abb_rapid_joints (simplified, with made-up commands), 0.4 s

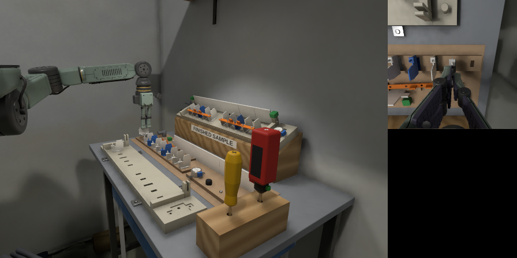R joints -72 98 85 88 82 95 -12, 726 258 84, 1 0 -100, 8 100 0, 1. Torso joints 619. Base. Camera 276 -690 339, 59 76 -26, 79 -61 1
MoveAbsJ [-71.7,98.2,84.7,87.5,82.0,95.3,-12.1], v10, fine, tool0;
g_MoveTo 1.5;
Set_torso [618.6];
Set_base [0.0,0.0,0.0];

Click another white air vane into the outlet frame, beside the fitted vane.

MoveAbsJ [-78.5,102.0,79.5,102.4,76.0,97.3,-21.5], v300, fine, tool0;
g_MoveTo 0.0;
Set_torso [617.6];
Set_base [-0.2,-0.1,0.0];
